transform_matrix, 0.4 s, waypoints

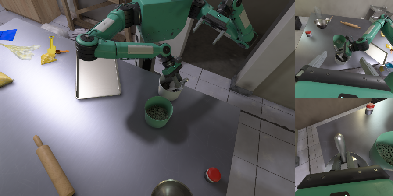R 558 -67 1046, 65 35 -68, 48 -88 0, 17. L 456 64 1267, 38 -75 -54, -88 -47 4, 110. Camera 1037 -502 1786, -50 25 -83, 34 94 8
right matrix: 0.595 0.478 0.646 0.558 0.328 -0.878 0.349 -0.067 0.734 0.004 -0.679 1.046; gripper: 0.017
left matrix: 0.285 -0.880 0.379 0.456 -0.462 -0.473 -0.750 0.064 0.840 0.039 -0.542 1.267; gripper: 0.110

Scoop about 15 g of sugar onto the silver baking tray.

right matrix: 0.697 0.478 0.535 0.561 0.384 -0.878 0.286 -0.067 0.606 0.006 -0.795 1.041; gripper: 0.000
left matrix: 0.284 -0.880 0.380 0.456 -0.462 -0.473 -0.750 0.063 0.840 0.038 -0.541 1.267
